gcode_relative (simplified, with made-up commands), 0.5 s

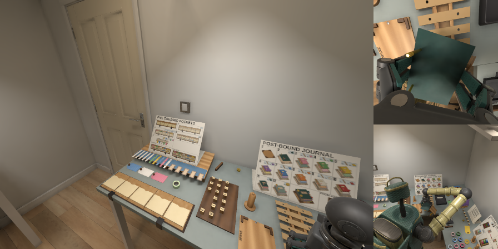R 501 83 112, -1 0 -100, 24 -97 0, 104. Base. Head 65 23. Camera 90 85 645, 39 83 -39, 90 -43 0

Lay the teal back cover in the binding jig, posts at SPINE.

G91 G1 X-30.9 Y106.8 Z-36.5 A-0.6 B-0.9 C22.1 S95.6
